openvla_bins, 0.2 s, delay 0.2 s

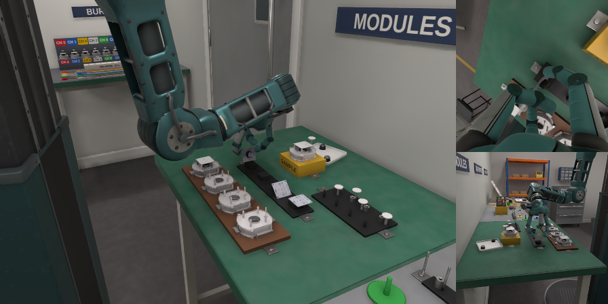R 49 -20 913, -16 68 72, 40 71 -59, 44, tips 0 30 107, 27 16 153, -25 15 153. Base. Camera 429, -2 -91 -42

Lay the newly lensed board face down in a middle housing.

131 130 122 168 120 144 50 128 128 128 128 128 128 128 128 128 128 128 128
